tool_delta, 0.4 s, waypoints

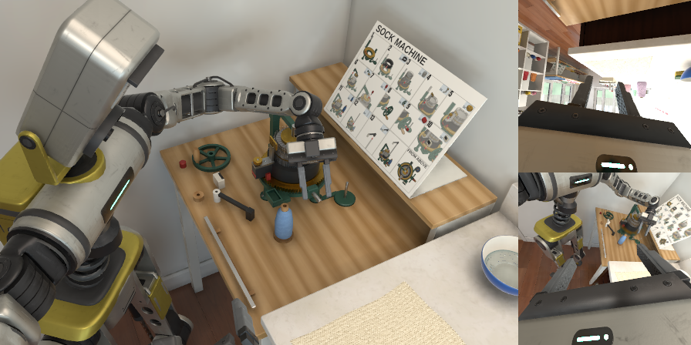R -74 592 307, -13 48 87, 78 -49 39, 110. L 129 804 767, 10 59 -80, 99 -12 3, 42. Base. Camera 1061, 0 69 72, 100 0 0

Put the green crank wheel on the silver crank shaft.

R500500500 L569388455490492525500
